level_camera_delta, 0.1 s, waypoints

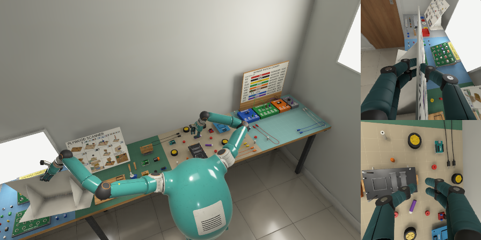R -1 1309 1309, -36 92 13, -29 -25 92, 18, tips 0 -18 145, 12 17 147, -12 17 147. L -903 1090 814, -78 62 -11, -15 -2 99, 0, tips 0 5 145, 12 -10 146, -12 -7 145. Base. Camera 2305, -6 66 75, 100 8 0

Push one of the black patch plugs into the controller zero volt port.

R501500501500499501499t500500500i500499500m500500500 L503498500500500500500t500474483i500521489m500527483 B500513500
